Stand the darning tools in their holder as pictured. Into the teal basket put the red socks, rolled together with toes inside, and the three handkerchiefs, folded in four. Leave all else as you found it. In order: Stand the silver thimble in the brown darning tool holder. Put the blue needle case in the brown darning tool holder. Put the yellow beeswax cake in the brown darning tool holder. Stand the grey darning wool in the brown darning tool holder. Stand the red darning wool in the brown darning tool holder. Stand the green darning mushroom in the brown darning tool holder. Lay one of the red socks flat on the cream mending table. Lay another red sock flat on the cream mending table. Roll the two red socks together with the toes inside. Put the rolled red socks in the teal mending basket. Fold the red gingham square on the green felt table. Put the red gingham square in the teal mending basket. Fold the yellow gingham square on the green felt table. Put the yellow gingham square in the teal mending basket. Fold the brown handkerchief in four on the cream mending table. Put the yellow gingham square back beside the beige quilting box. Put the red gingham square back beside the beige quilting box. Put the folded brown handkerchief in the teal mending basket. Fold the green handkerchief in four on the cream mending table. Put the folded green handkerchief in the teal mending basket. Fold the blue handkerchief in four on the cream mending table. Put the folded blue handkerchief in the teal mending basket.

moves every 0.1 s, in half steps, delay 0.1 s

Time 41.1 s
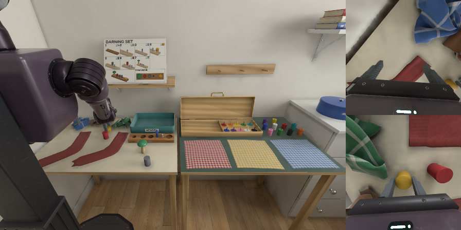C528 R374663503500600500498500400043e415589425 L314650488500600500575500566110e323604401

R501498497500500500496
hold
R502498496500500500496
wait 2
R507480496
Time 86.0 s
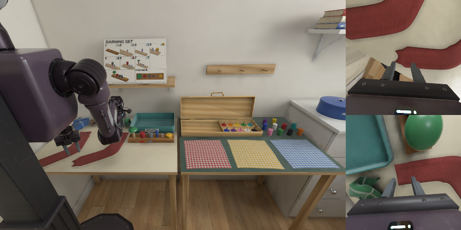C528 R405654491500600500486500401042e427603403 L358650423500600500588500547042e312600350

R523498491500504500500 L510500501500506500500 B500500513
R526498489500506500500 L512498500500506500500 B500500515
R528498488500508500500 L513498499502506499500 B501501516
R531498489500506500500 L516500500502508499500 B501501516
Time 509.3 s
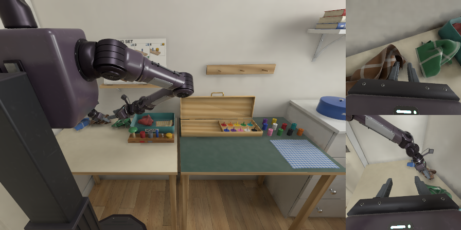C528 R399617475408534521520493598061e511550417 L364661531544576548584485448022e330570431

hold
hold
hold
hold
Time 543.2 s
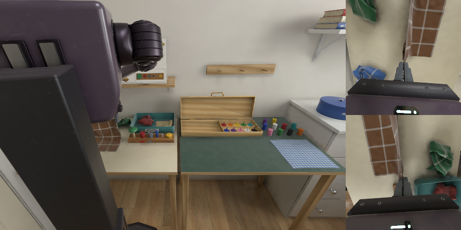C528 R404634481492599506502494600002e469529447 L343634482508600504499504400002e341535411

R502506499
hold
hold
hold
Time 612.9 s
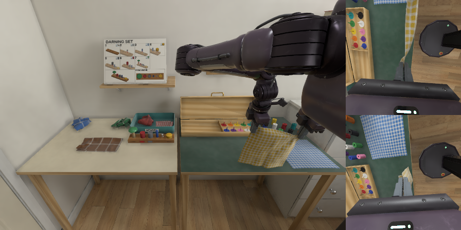C528 R647611404504598520496521402002e716568354 L593605407508598520497520402002e516522397

R502498496
hold
hold
hold
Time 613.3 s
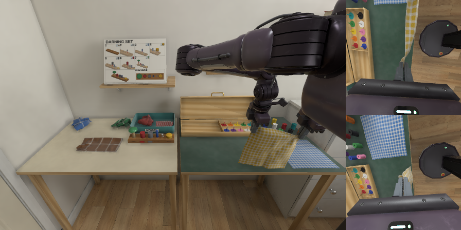C528 R648611404504598520496521402002e716568354 L593605407508598520497520402002e516522397

L501500497
hold
hold
L501498497
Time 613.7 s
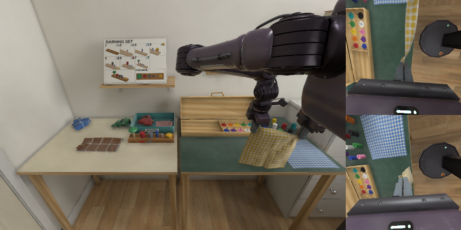C528 R648611404504598520496521402002e716568354 L593605407508598520497520402002e516522397

hold
Re495506491
Re492510475
R499498498e489514462
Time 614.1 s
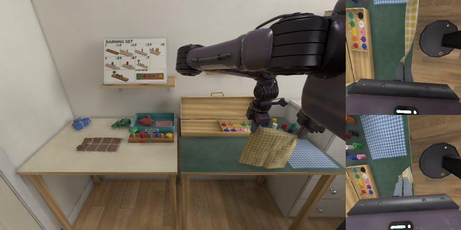C528 R648611404504598520496521402002e716569353 L593605407508598520497520402002e516522397

Re486514457
Re486514457
R502502499e484512461 L500502500
R501520506e479514468 L500520507e504498502
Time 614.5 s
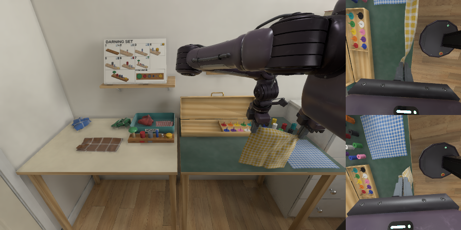C528 R647611404504598520496521402002e714571344 L593605407508598520497520402002e516522397

R501538513e469518474 L501538518e504504502
R499542526497500499500e453524479 L501542530497500499500
R501540537493500500500e439526487 L501538537493500500500
R501538546494500501500 L500536547493500500500
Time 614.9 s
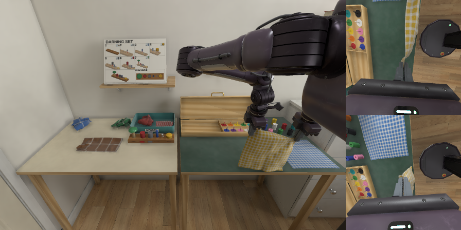C528 R648619409505598518496519402002e707575338 L594612412508598518497519402002e517523397

R501536553496500500500 L499538554496500500500
R501538557 L501538557
R502540562 L503540561
R502542562 L503542561
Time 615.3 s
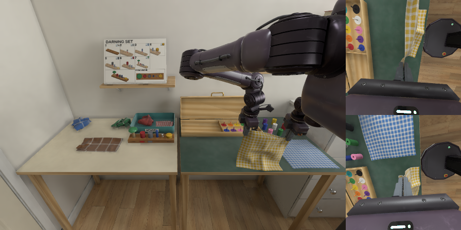C528 R648628421505599515496515401002e693580339 L594621425508599515496515401002e520526399

R502544562 L501544560
R502548559504500500500 L501548560
R502550559 L501552557504500500500e534516515
R502550555507500500500 L501552557507500500500
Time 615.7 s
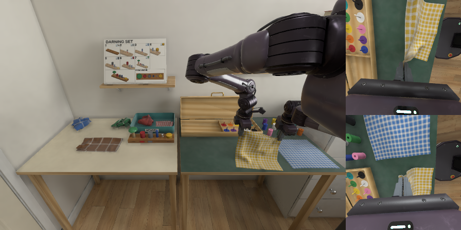C528 R648639435505599516496516401002e679582343 L594632439508599515497516401002e526530401

R502548550 L502554555506500499500
R502546543507500500500 L502558550504500500500
R502540536 L501552548504500500500
R502522520504500500500 L501530530504500500500
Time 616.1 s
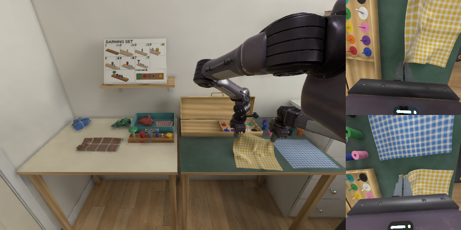C528 R648650446504598519496519402002e669581349 L594645451508598519496519402002e534535404

R501504506
L501498495
hold
hold
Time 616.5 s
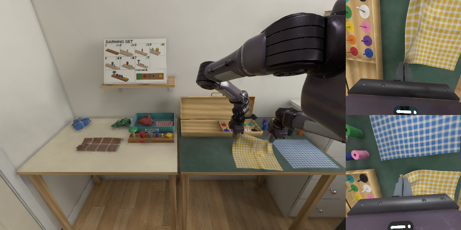C528 R648652448504598521496521402002e667580351 L594647454508598521496521402002e537537404

hold
R503500501 L502500499
R503498501
R503498501
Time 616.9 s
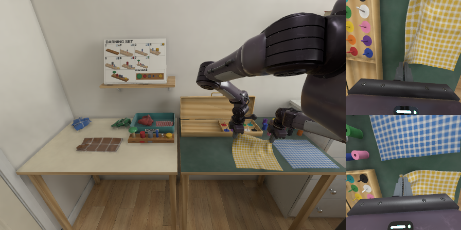C528 R648652448505598521496521402002e667580351 L594648454508598520496521402002e537537404

R502498499
hold
hold
R503516517502500499500 L501522521503500501500
R505534536504500500500 L502546543504500500500
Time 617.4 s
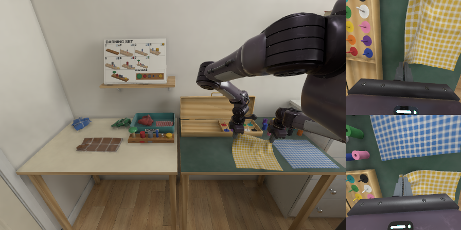C528 R648652448505598521496521402002e667580351 L594648454508598520496521402002e537537404

R508540544504500500500 L504554546504500500500
R507536540504500500500 L504548542504500500500
R507530531e502488543 L503542533
R503524521e512488540 L503532524
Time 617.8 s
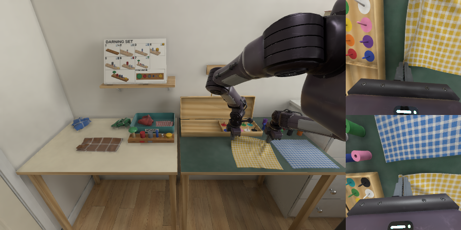C528 R650660457505597523496523403002e664578360 L595659463508597523497523403002e548544404

R504516511 L502522515
R501510506 L502512508
L501504502
hold
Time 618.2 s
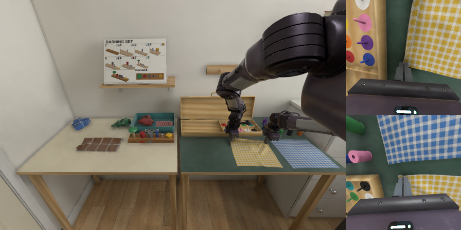C528 R650665461505597524496524403002e665576366 L595665468508597523497524403002e558548403

hold
hold
hold
hold
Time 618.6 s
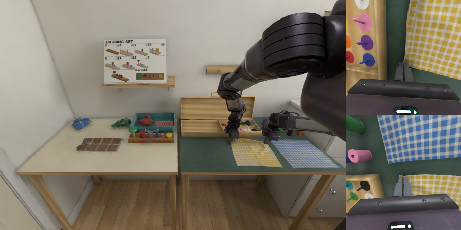C528 R650665461505597524496524403002e665576366 L595665468508597524497524403002e558548403

R502498496
L498498497
hold
hold
hold
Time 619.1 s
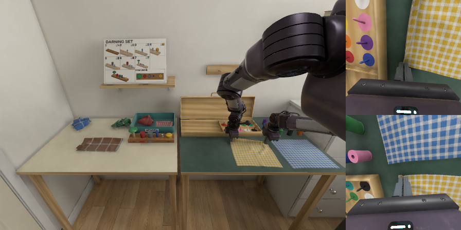C528 R650665461505597524496524403002e665576366 L595665468508597524497524403002e558548403

R499496498500500500520 L501496497500500500520
R500494500500500500540 L500494500500498500540
R501492502501500502540 L500492500500500500540
R501492502501500502540 L500492500500500500540
R500494500500500500527 L500492500500500500540
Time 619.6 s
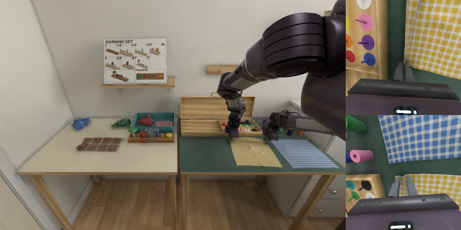C528 R650664461504597524496524403026e665576366 L595664469508597523497524403011e558548403

R500492500 L500490500500500500527
R502486499 L501484497
R501476497 L500476496
R500456493 L500456493
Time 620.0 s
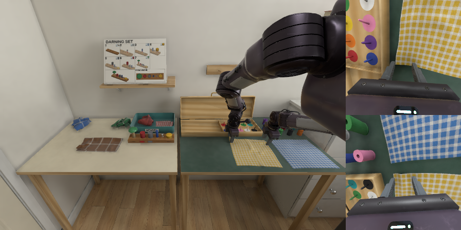C528 R650662462505597524496524403046e665576366 L595662469508597523497524403046e557547404

R500438488 L500438488e455462515
R499424479 L499422479e445452514
R502414471500500500503 L499414470500500500503e441452507
R503414461 L500412461e439456499
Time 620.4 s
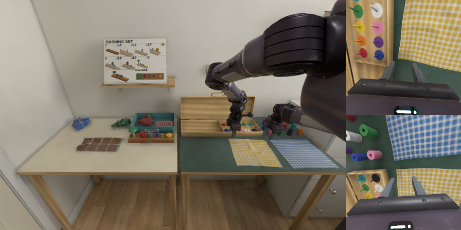C528 R650647459505597524496524403046e667578360 L595648466508597524497524403046e546539406

R501424455 L500422453e449464496
R500454468499500498495 L502454468e473480497
L502486487500500500503
L502500499500500500495
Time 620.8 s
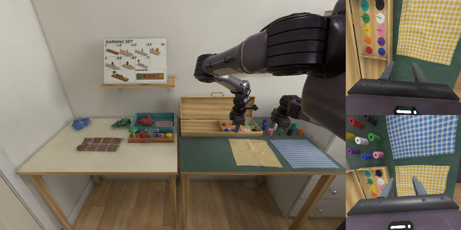C528 R650634451505597524496525403049e674580353 L595635459508597524497524403049e535531406

R501500502498500501505 L501500502
hold
L500498496500500500505
hold
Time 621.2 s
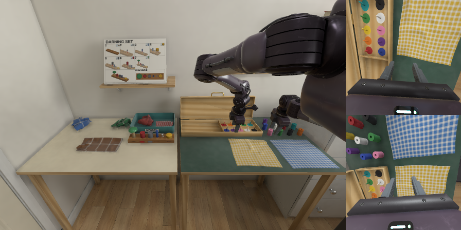C528 R650635452505597523496524403044e674580354 L595635459508597524497524403047e534531406

hold
R501500497
hold
hold
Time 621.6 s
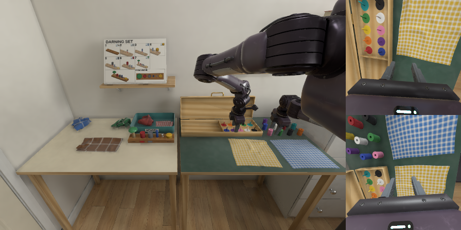C528 R650635452505597523496524403044e674580353 L595635459508597524497524403044e534531406

hold
hold
R506496499502496499500
R514494501505484497500 L501498497
R525490504508470493500
